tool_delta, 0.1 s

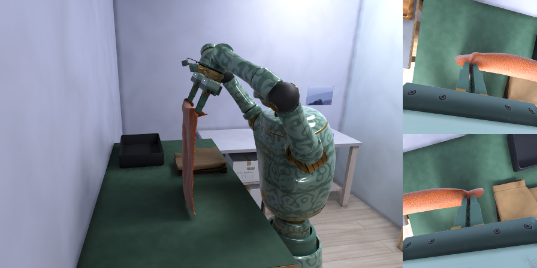R -46 236 1249, -40 91 -7, -19 -1 98, 4. L -7 236 1042, -40 91 -8, -17 1 99, 5. Base. Camera 677, 0 30 95, 100 -1 0

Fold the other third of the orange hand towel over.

R485499497500498499499 L485501497500497502499 B500500500
